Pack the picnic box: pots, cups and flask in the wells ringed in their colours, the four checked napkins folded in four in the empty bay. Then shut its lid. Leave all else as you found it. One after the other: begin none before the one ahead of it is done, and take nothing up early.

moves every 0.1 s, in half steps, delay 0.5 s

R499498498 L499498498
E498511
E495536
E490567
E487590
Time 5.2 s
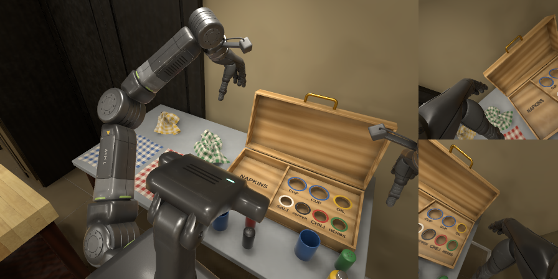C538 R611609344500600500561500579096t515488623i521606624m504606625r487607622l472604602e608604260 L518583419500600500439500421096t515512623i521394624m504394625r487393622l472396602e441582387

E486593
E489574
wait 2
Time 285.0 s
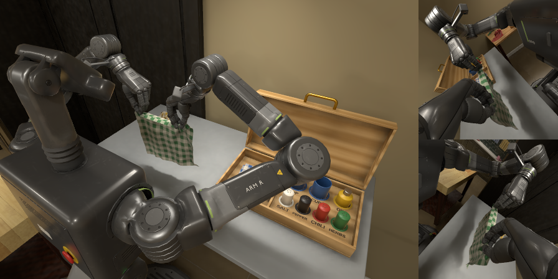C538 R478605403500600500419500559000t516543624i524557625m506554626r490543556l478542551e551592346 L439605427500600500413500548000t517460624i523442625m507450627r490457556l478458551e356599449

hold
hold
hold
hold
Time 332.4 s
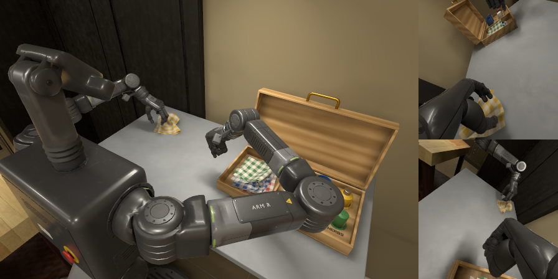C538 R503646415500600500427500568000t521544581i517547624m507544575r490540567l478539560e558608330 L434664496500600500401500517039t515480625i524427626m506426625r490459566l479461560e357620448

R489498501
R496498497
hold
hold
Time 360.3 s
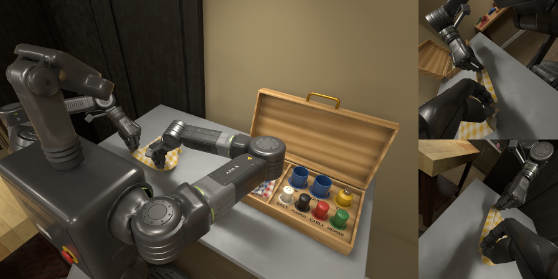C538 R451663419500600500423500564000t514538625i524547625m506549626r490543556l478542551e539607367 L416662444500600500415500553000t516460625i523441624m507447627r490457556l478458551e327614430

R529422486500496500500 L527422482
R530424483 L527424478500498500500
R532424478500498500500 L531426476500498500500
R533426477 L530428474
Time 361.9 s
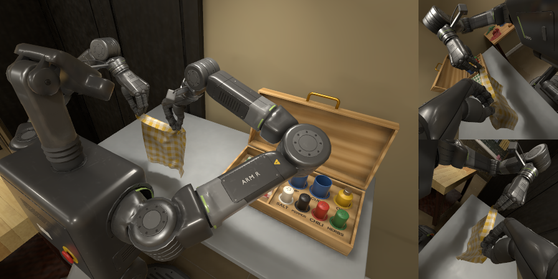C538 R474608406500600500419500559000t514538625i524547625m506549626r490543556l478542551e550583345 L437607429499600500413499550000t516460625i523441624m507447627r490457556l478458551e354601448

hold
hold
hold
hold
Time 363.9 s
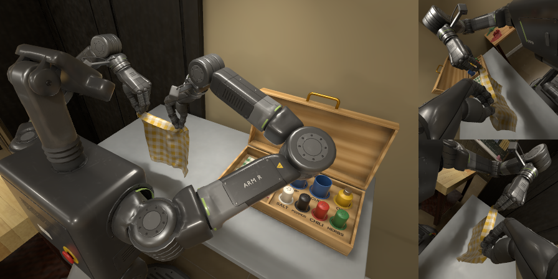C538 R476605404500600500419500559000t514538625i524547625m506549626r490543556l478542551e551583343 L439605427500600500413500550000t516460625i523441624m507447627r490457556l478458551e357599449

hold
hold
R497506499 L497506499
R496518502 L496518502
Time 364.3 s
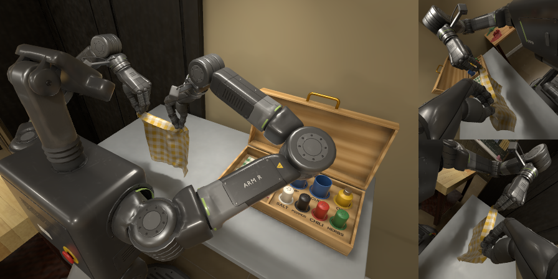C538 R476605404500600500419500559000t514538625i524547625m506549626r490543556l478542551e551583343 L439605427500600500413500550000t516460625i523441624m507447627r490457556l478458551e357599449

R496534506e503510501 L495534507
R496544511 L494544510
R500550513 L498550514
R508552516 L507550519
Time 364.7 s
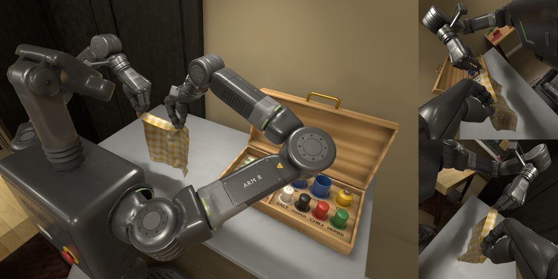C538 R476605404500600500419500559000t514538625i524547625m506549626r490543556l478542551e551583343 L439605427500600500413500550000t516460625i523441624m507447627r490457556l478458551e357599449

R521546521 L519544522
R532538524501500502500 L530538525
R538534528 L537534526
R540532527 L537532526
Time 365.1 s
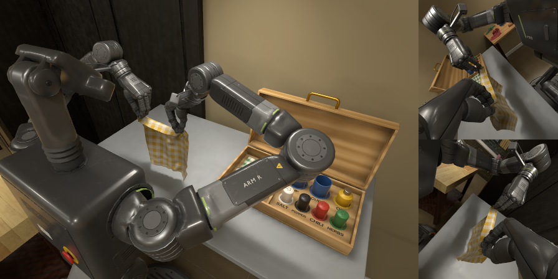C538 R475612406500600500419500559000t514538625i524547625m506549626r490543556l478542551e551585343 L438612429499600500413499550000t516460625i523441624m507447627r490457556l478458551e354603448

R538532528 L538532528
R536532529e501516502 L536532529
R533532531 L533532531
R531534532 L529534532
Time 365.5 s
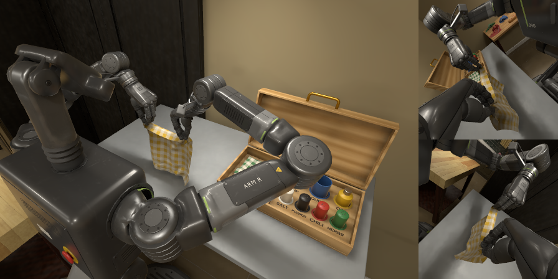C538 R479622410500600500419500559000t514538625i524547625m506549626r490543556l478542551e552591344 L442621434500600500413500550000t516460625i523441624m507447627r490457556l478458551e354607448

R527536533 L526536534
R526536534 L525536532
R523536533 L524536535e519512502
R523536533 L523536533e519510502
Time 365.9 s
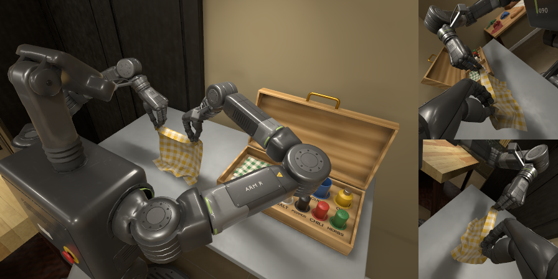C538 R487629417500600500419500559000t514538625i524547625m506549626r490543556l478542551e553596344 L450629440499600500413499550000t516460625i523441624m507447627r490457556l478458551e361611450

R524536535 L521536534e519510502
R524538535 L523538533
R523536533 L523536533
R523534529 L522532532
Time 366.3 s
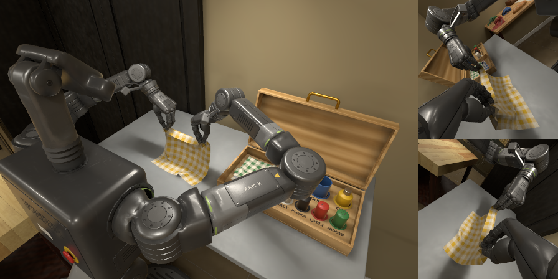C538 R493637424500600500419500559000t514538625i524547625m506549626r490543556l478542551e552601346 L456637448499600500413499550000t516460625i523441624m507447627r490457556l478458551e365615451

R518526523 L517524525
R511516514 L510516515
L503508505
R500500500
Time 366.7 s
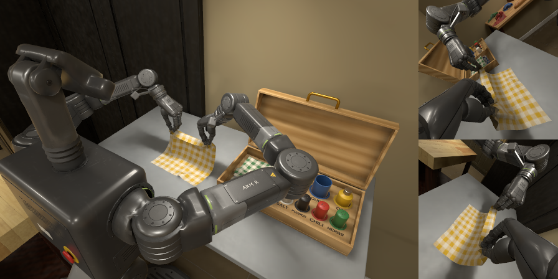C538 R498645432500600500419500559000t514538625i524547625m506549626r490543556l478542551e551605350 L461645455499600500413499550000t516460625i523441624m507447627r490457556l478458551e370617451

hold
hold
hold
R494500492 L495500494
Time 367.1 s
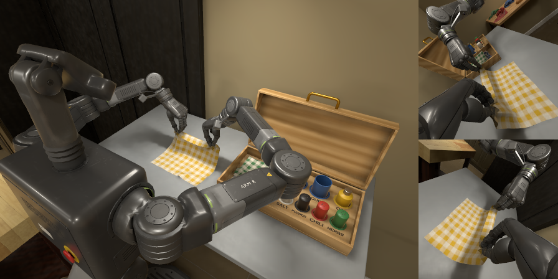C538 R502651438500600500419500559000t514538625i524547625m506549626r490543556l478542551e549609353 L465651461499600500413500550000t516460625i523441624m507447627r490457556l478458551e374619452

R488502484 L489502486
R481506474e507496488 L481506476
R475510468 L473508468
R472512465500502500500 L472512465499502498500
R471514463 L470514466
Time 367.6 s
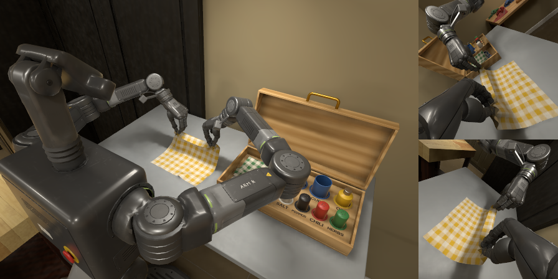C538 R502651438500600500419500559000t514538625i524547625m506549626r490543556l478542551e549609353 L465651461500600500413499550000t516460625i523441624m507447627r490457556l478458551e374619451

R470516466 L471516468500502500500
R473518467 L471518468
R473522467 L473522468
R473524467500502500500 L474524470
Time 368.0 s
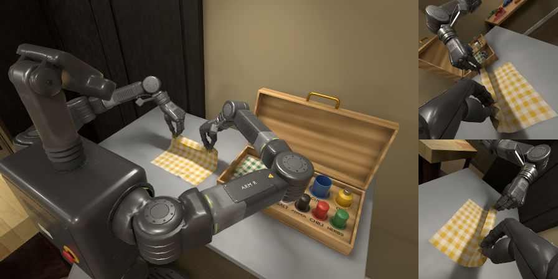C538 R498653434500600500419500559000t514538625i524547625m506549626r490543556l478542551e550609351 L461653457500600500413499550000t516460625i523441624m507447627r490457556l478458551e370621451

R473524468 L475524472500502500500
R475526472e503504492 L475526472
R476530474 L476530474
R477530476500502500500 L478532477500502500500
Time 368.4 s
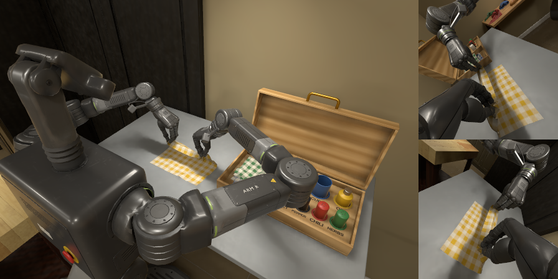C538 R492657427500600500420500560000t514538625i524547625m506549626r490543556l478542551e552610347 L455657450500600500414500551000t516460625i523441624m507447627r490457556l478458551e362623449

R480534477 L481534480
R483534479500502500500 L485532483e483504493
R489528483 L489528486e488502495
R493520490 L493518490
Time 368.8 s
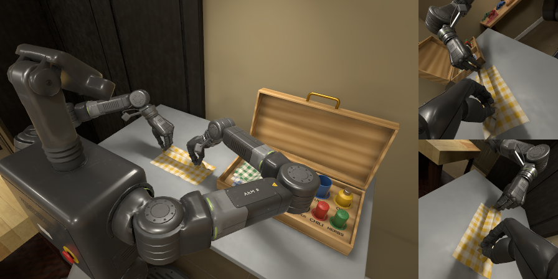C538 R486662421500600500420500560000t514538625i524547625m506549626r490543556l478542551e553612345 L450662444500600500414500551000t516460625i523441624m507447627r490457556l478458551e356625446

R496514493 L494514492500502500500
R494514492 L495512494
R496510493 L496510495
R497510495 L497510495
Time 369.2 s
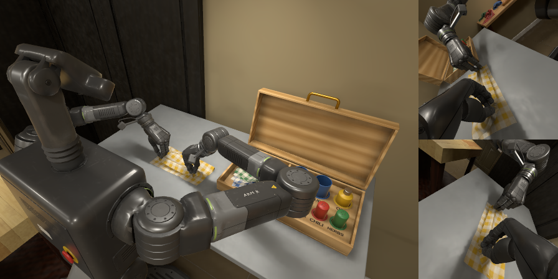C538 R482670416500600500421500561000t514538625i524547625m506549626r490543556l478542551e553615344 L446670440500600500415500552000t516460625i523441624m507447627r490457556l478458551e351626444

hold
hold
hold
R498500496 L498500496500498500500
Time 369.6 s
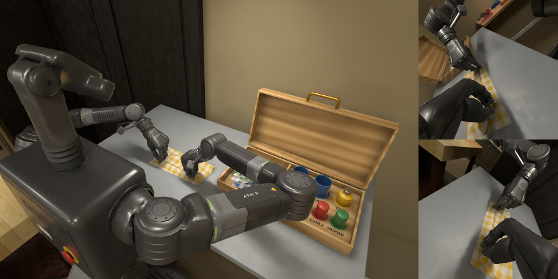C538 R481674415500600500421500561000t514538625i524548625m506549626r490543556l478542551e552617344 L444674439500600500415500553000t516460625i523441624m507447627r490457556l478458551e350627443

R498502496 L498502496500496500500
R498504496501500502500 L496502495499494498500
R501504497 L496502495499494498500
R501502497503500501500 L497502495499494498500
R501502497 L497502495499494498500
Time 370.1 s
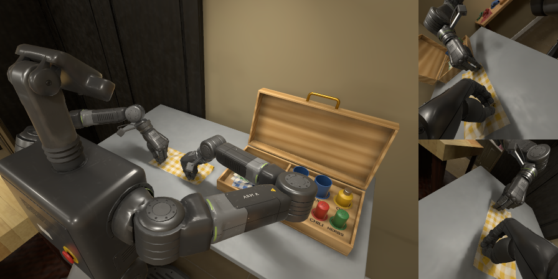C538 R480675414500600500421500561000t514538625i524548625m506549626r490543556l478542551e552618344 L444675439500600500415500553000t516460625i523441624m507447627r490457556l478458551e349628442

hold
L499500498
hold
hold
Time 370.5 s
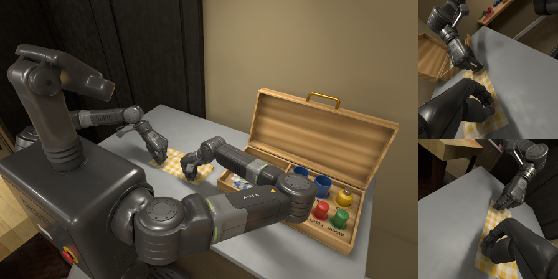C538 R480676414499600500421499561000t514538625i524547625m506549626r490543556l478542551e552619343 L444676438501600499413501550000t516460625i523441624m507447627r490457556l478458551e348628442

R501500497 L497500499
R503500496t501506498i500501501m500500498r500499502l500499501 L496500500t500495497i500499500m500502497r500501502l500501501
R505500496t501493499i501514502m500514500r500499504l501498505 L495500503t499509500i501492501m500490499r500501504l501501503
R506500495501502502500t501484500i501522501m500519500r500498508l500499506 L495500503500498500500t499518500i501488501m500485499r500503507l501502507
R504500494t501481500i501522500m500516499r500499505l501498507 L495498503t499520500i501489500m499482499r500502508l500501505
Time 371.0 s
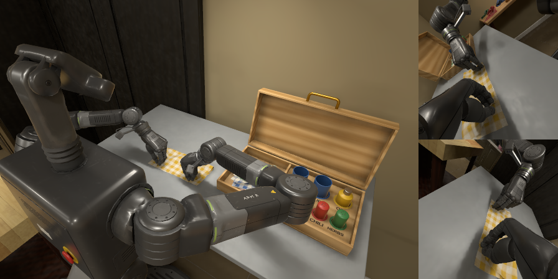C538 R480677414499600501421498561000t514538625i524547625m506549626r490543556l478542551e552619343 L443676438502600499412502548000t516460625i523441624m507447627r490457556l478458551e347628441

R504498494t500485500i498518498m500512499 L496498500500498500500t499516500i500494500m500488500r500501505
R505500496t500490500i498509499r500500502 L496498500t500511499r500500502l500500502
R506500495500502500500t500493500i499502500l500500501 L496498500r500500501
R506498495t500496500i501498501r500500502 L496498500500498500500r500500501
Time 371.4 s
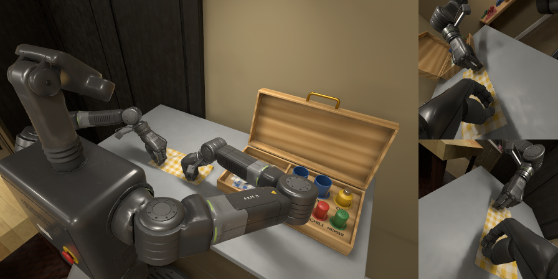C538 R481677414499600501421498561003t515537624i524554626m507556626r490541559l478540554e553619342 L443677438502600499412502547008t516462624i523437625m507443625r490458559l479459553e346628441

R506498495500502500500r500500502 L496498502t500498501l500500501
R505498496t500505500i500501500m500499500 L496498502t500495500i500501500m500502499
R505500496t500511499i499500499m500497499r500500499l500500498 L496498502t500490500i500503500m500504499r500500498l501500499
R504500494501502502500t501514498i499498499m500495499r500500497l501500497 L494498501500498500500t501489498i499505499m500506498r500500497l501500497
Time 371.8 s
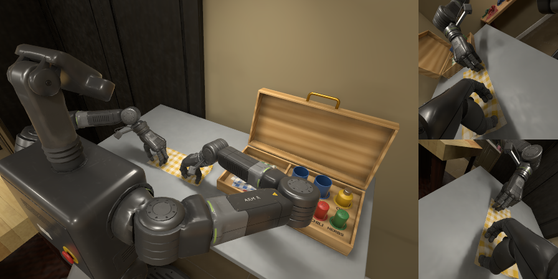C538 R482677413498600502422498562038t515520624i523575625m507572625r490540564l479539559e553619341 L442677439502600499411502546038t515481624i524428625m506428625r490460565l478460558e345628440

Lm500504499
R503498496t500505499i500498500r500500497l501501497 L497498499t500497500i500503500m500503500r500500497l501500498
Rt499491502i501501501m500505501r500500502l500500502 Lt500501501i500500501m500501501r500500497l500500498
Rm500505501r500500502 Lt499508502i501495501m500495502r500500502l500500503
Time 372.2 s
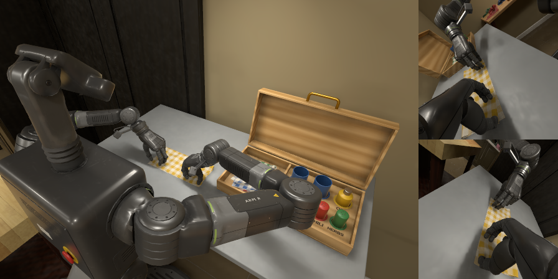C538 R483677412498600502422498563038t515520624i524573625m506572625r490540566l479539559e554619339 L441677439502600499411502545036t515480624i524429625m507428625r490460566l478461559e344627440

R499498498l500500503 Lm500494501r500499504
Rt500495501r500500502 Ll500500503
Rt500496500l500500501 Lt500505500r500500502l500500502
R501494497 L499494498
